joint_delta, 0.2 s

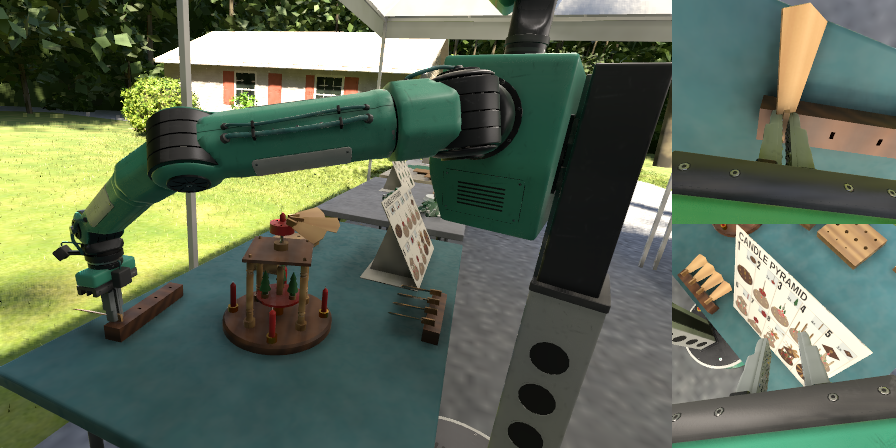R joints 108 109 -92 117 125 -87 -60, 363 -486 427, 20 59 -78, 95 -32 1, 28. L joints 76 44 -114 49 107 -61 25, 672 516 49, -4 -3 -100, 40 -92 1, 5. Torso joints 704. Base. Camera -106 807 515, 55 -78 -30, -80 -59 8

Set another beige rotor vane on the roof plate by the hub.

L509514492534478525527495 B500500500
